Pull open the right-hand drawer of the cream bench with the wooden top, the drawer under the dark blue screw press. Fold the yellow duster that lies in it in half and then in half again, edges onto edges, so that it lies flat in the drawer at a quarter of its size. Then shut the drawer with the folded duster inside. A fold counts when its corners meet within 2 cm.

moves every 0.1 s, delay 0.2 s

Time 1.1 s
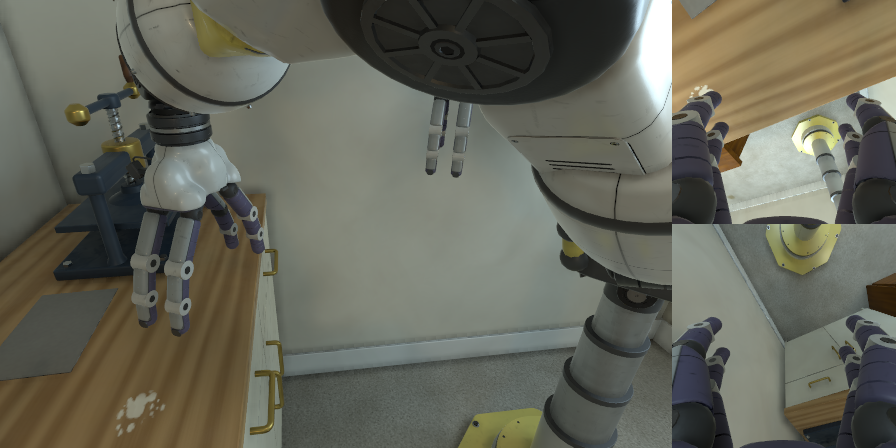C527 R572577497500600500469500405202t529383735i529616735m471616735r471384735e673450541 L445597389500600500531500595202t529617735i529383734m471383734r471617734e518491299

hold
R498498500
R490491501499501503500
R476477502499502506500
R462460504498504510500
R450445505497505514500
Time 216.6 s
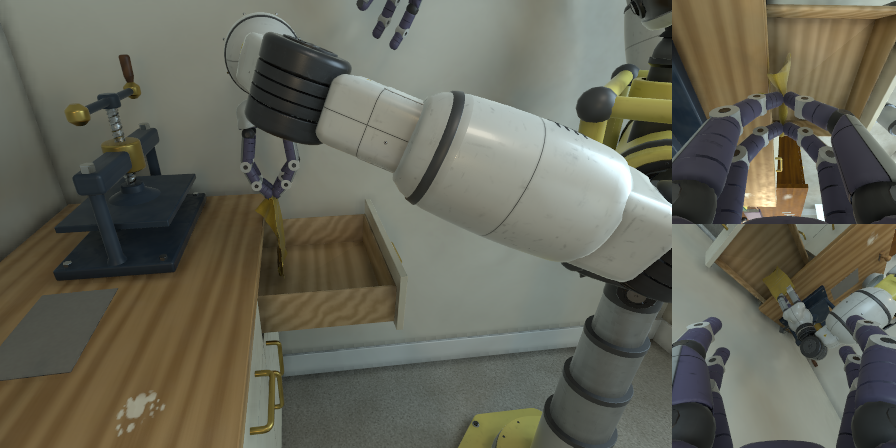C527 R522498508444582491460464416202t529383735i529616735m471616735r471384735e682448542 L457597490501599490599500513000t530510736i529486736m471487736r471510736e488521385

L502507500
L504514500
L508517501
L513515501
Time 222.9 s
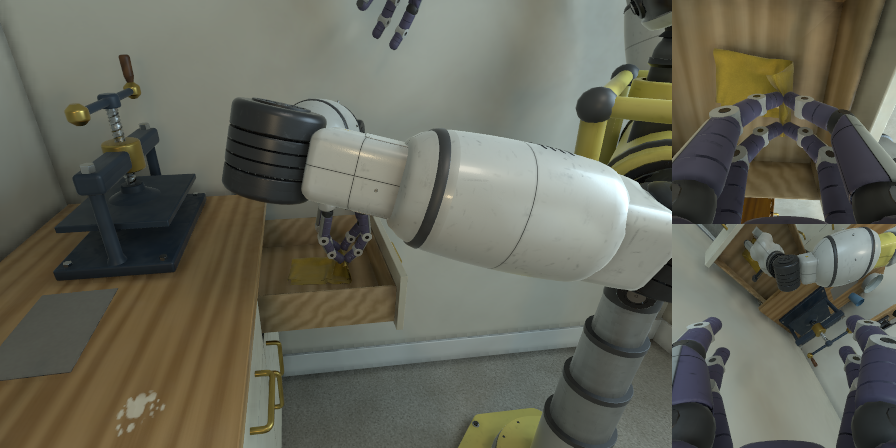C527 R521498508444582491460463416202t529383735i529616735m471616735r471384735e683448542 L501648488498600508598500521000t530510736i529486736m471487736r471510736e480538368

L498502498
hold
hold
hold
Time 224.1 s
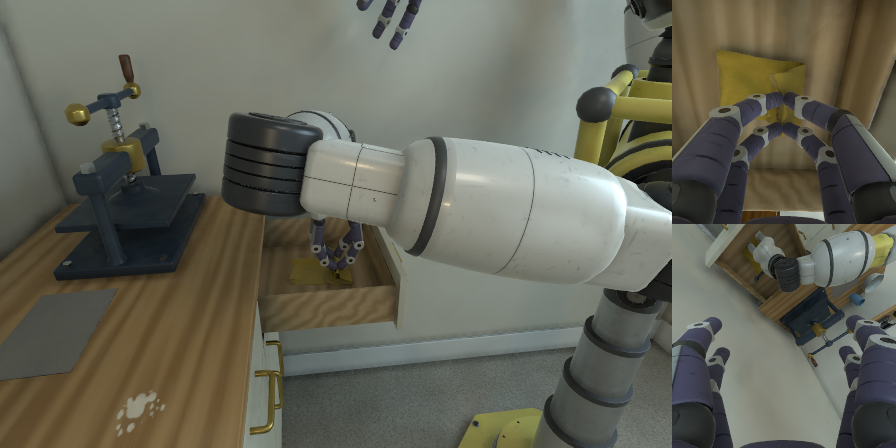C527 R522498508444582491460464416202t529383735i529616735m471616735r471384735e682448542 L497653490500600506599500512000t530510736i529486736m471487736r471510736e480542372

L496507506498505501500e502499513
L497507506498504501500
L497506506499505501500
L497507505499505500500
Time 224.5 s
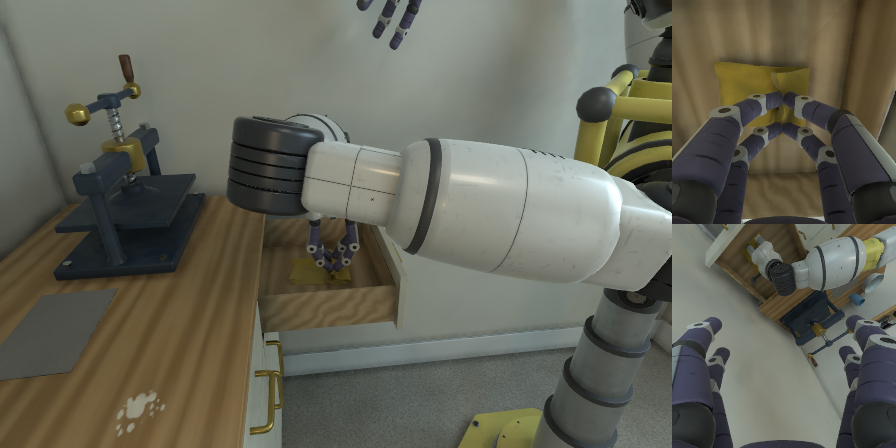C527 R521498508444582491460464416202t529383735i529616735m471616735r471384735e682447542 L496656493500600503600500504000t530510736i529486736m471487736r471510736e481543377

L496507505499505500500
L496506506499504501500
L497506505499504501500
L498506505499504500500
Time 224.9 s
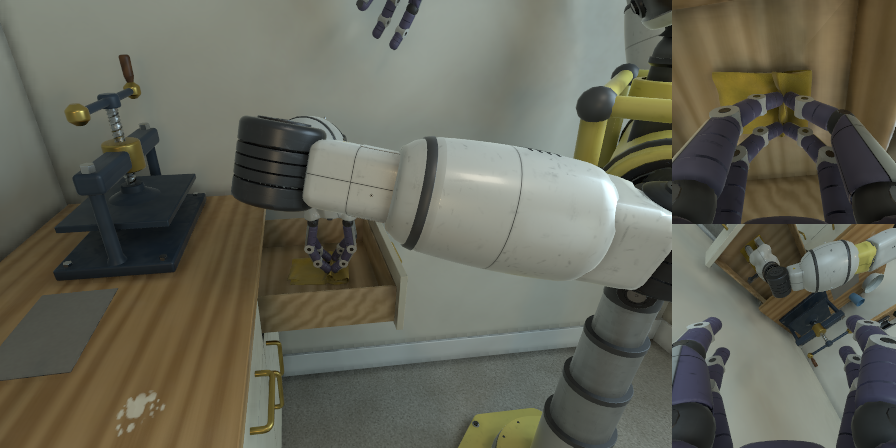C527 R521498508444582491460464416202t529383735i529616735m471616735r471384735e682447542 L494659495501600501600499498000t530510736i529486736m471487736r471510736e481545381

L498504503499503500500
hold
hold
hold
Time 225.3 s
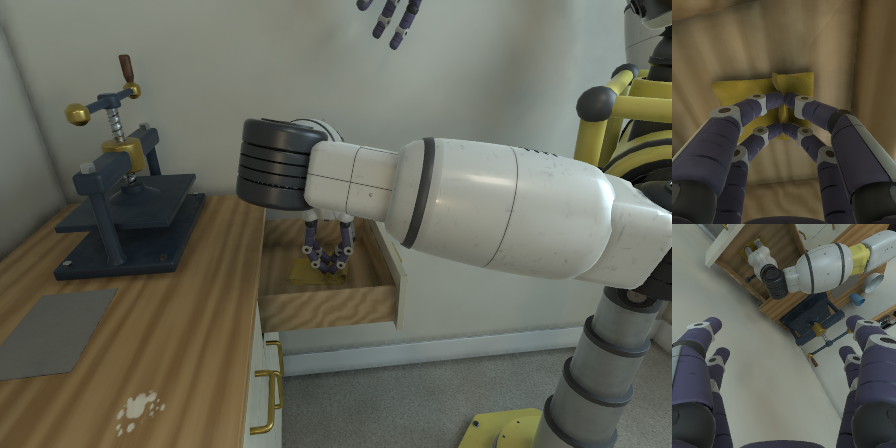C527 R521498508444582491460464416202t529383735i529616735m471616735r471384735e682447542 L493661496501600499600499493000t530510736i529486736m471487736r471510736e481546384

hold
hold
Lt500496497i500508496m500508496r500494496
Lt500508498i500496497m500495498r500507498
Lt500515499i500488499m500487499r500515499
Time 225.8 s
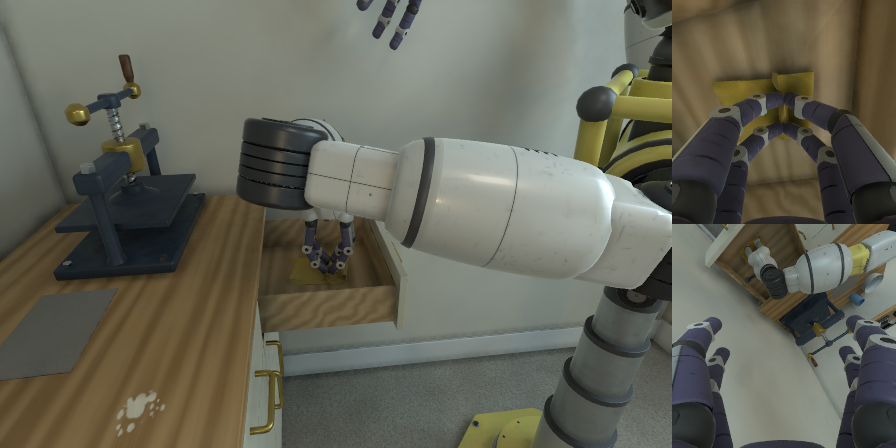C527 R522498508444582491460464416202t529383735i529616735m471616735r471384735e682447542 L493660496500600500600500493000t530511735i529487736m471487735r471511735e481546383

Lt500516500i500485500m500485500r500517500
Lt500510501i500489501m500489501r500512501
Lt500503500i500496500m500496500r500505500
hold
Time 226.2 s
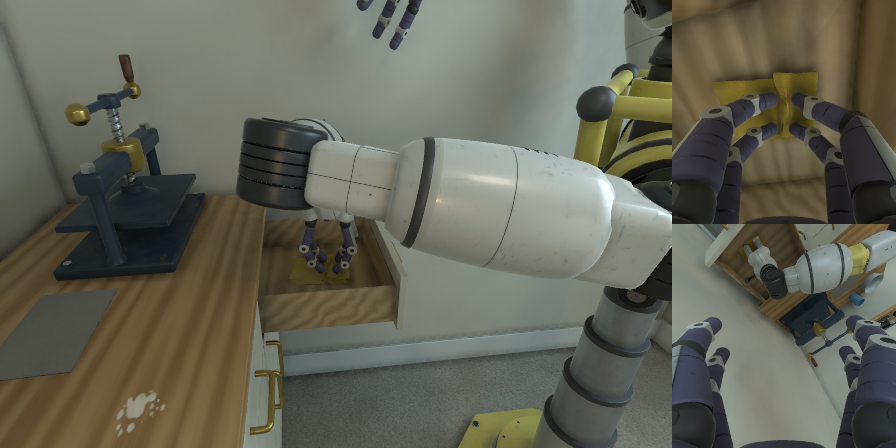C527 R522498508444582491460464416202t529383735i529616735m471616735r471384735e682447542 L493660496500600500600500493028t530527735i529473735m471473735r471527735e481546383

L500499500
L500492500
L500483500
L499476499499501500500
L496475496498503501500
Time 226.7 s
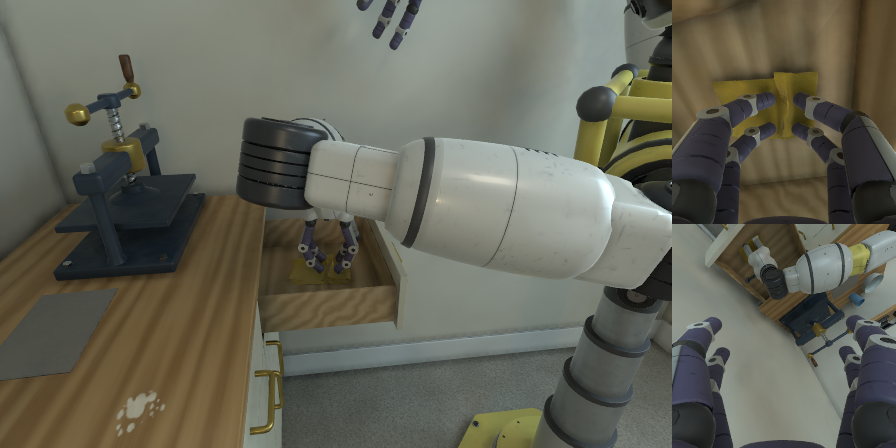C527 R521498508444582491460464416202t529383735i529616735m471616735r471384735e682447542 L493657496500600500600500493028t530527735i529473735m471473734r471527734e481544383

L491479493497507501500
L488485488495510501500
L486491486494511501500e502492502
L484493486493512502500e503490504
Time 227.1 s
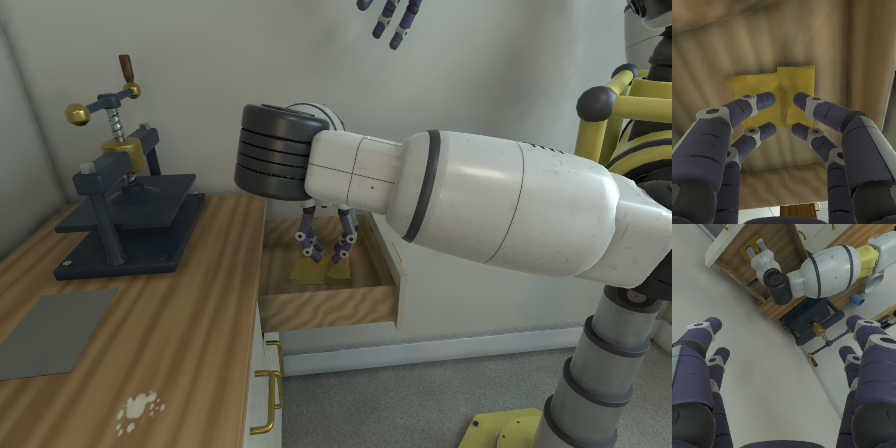C527 R522498508444582491460463416202t529383735i529616735m471616735r471384735e682447542 L491649494499600497599501486028t530527735i529473735m471473734r471527734e482540381

L484493487493512502500
L485493486493512502500
L485493486493512502500
L485493486493511503500
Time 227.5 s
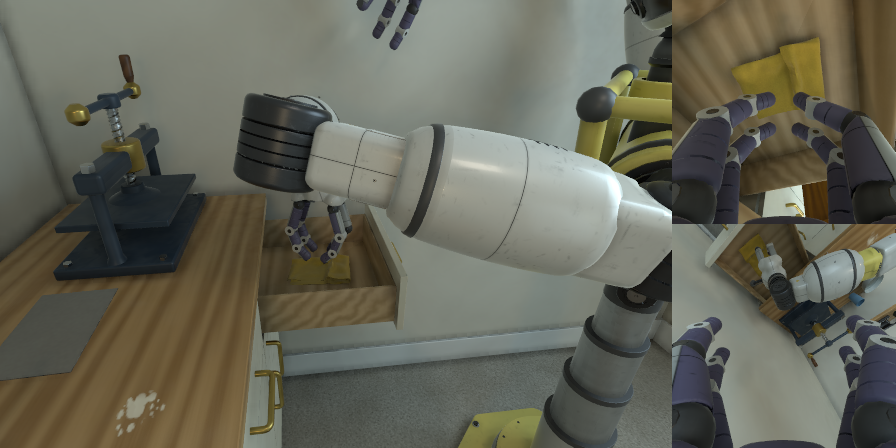C527 R522498508444582491460464416202t529383735i529616735m471616735r471384735e682448542 L484645488496599489595501469028t530527735i529473735m471473734r471527734e482537381

L489494490495508502500
L492496493496506502500
L495498496
L499500499499501501500
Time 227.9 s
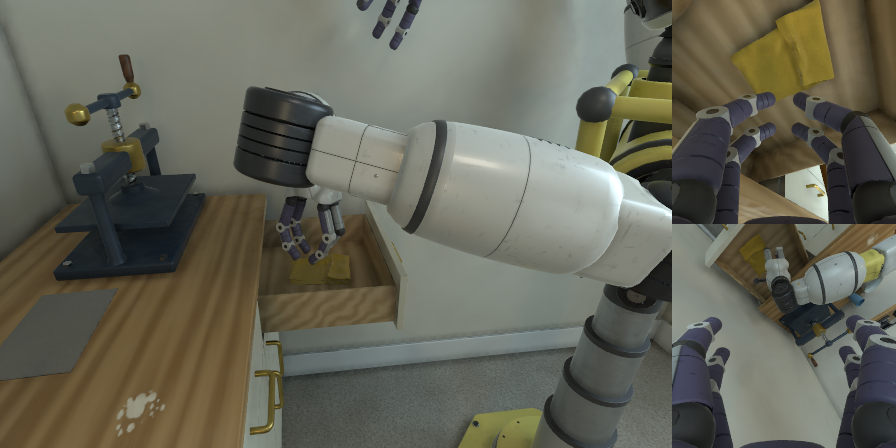C527 R522498508444582491460464416202t529383735i529616735m471616735r471384735e682448542 L478642482491598482589500454028t530527735i529473735m471473734r471527734e483535381

hold
hold
L499502500500503499500t500506500i500494500m500494500r500506500
L498503500501506498500
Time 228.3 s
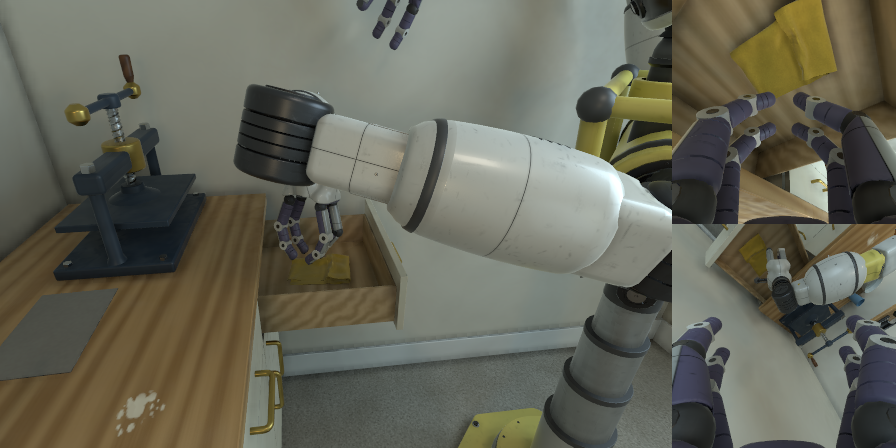C527 R522498508444582491460464416202t529383735i529616735m471616735r471384735e682448542 L478642481490598482588500453028t530527735i529473735m471473734r471527734e483535382

L497506500503509498500
L496507500505512497500
L496509500505514496500
L495509500505515496500
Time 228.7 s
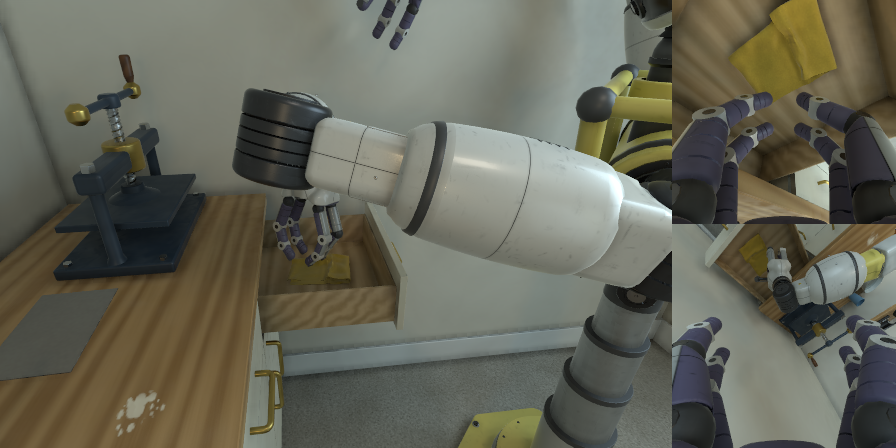C527 R522498508444582491460463416202t529383735i529616735m471616735r471384735e682448542 L477644482491598485583499444039t530533735i529468735m471468734r471533734e482537378

L495510500505516495500e496508483
L494510500506516495500
L494509501506516495500
L495510500505515496500
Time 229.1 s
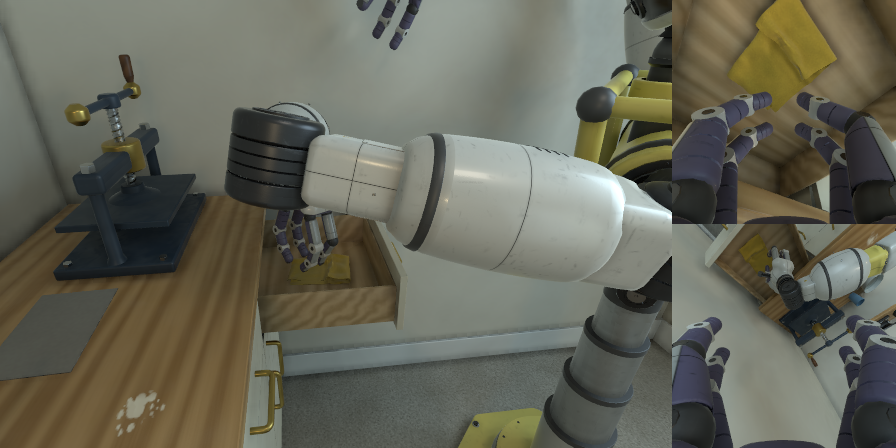C527 R522498508444582491460463416202t529383735i529616735m471616735r471384735e682447542 L475649482496600495566499425040t530533735i529467735m471468734r471533735e480541371

L496513501505513497500
L497517500504510498500
L498520500
L500521500501501499500
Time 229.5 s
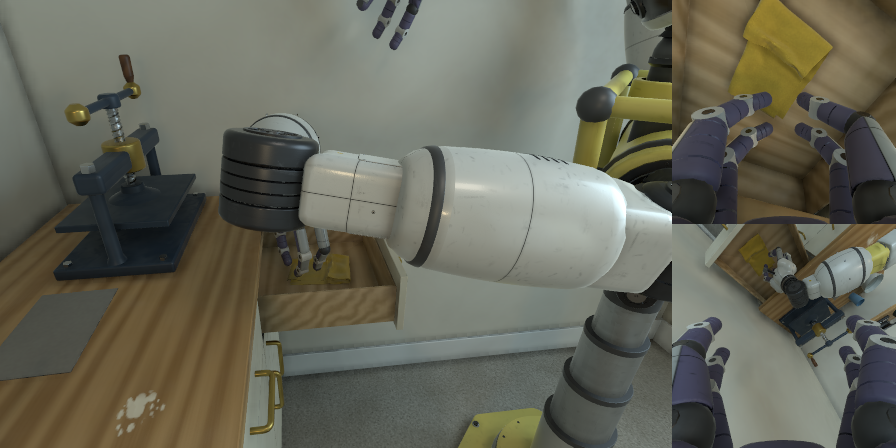C527 R522498508444582491460463416202t529383735i529616735m471616735r471384735e682447542 L474653483500600501551501414040t530533735i529467735m471468734r471533735e479547366

L501517500
L500512500
L500509500
L500508500
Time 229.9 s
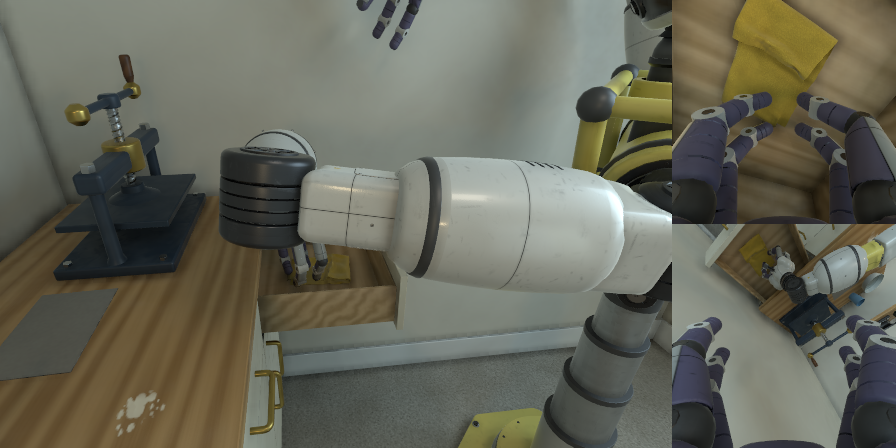C527 R521498508444582491460464416202t529383735i529616735m471616735r471384735e682447542 L474661483502600503549501413040t530533735i529467735m471468734r471533735e478551366

hold
hold
L500503500500500500500
hold
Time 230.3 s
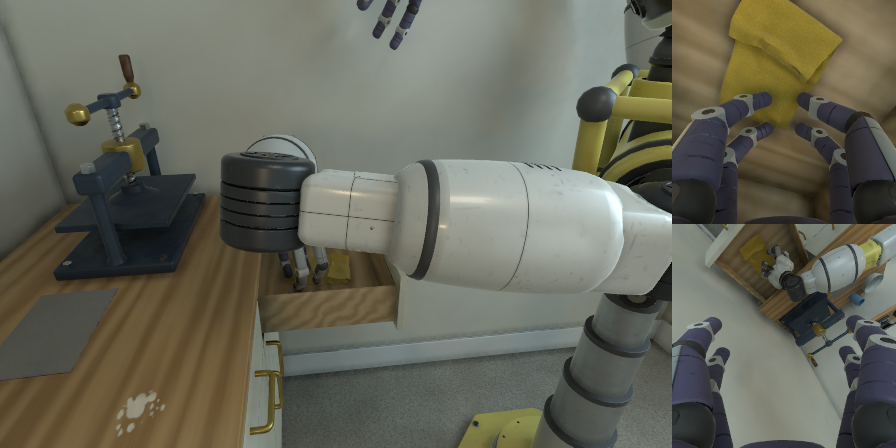C527 R522498508444582491460464416202t529383735i529616735m471616735r471384735e682447542 L474663483501600503549502413040t530533735i529467735m471468734r471533734e478552366

Lt500495500i500505500m500504501r500496501
L501502498m500504500
L502502496t500495500i500505500m500505500r500495500
L502503495501500500500t500495500i500505500m500506500r500494500
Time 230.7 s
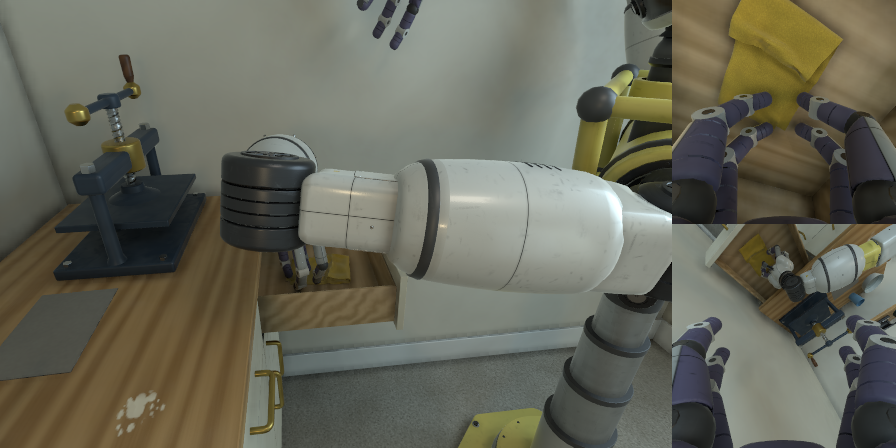C527 R522498508444582491460464416202t529383735i529616735m471616735r471384735e682447542 L474663483501600502549502413035t530530735i529470735m471469735r471532735e478552366

L502502495t500499500i500501500m500501500r500499500
Lt500497499i500505499m500504499r500495499
Lt500494498i500509497m500508497r500492497
L500502499t500493498i500511497m500510497r500491497
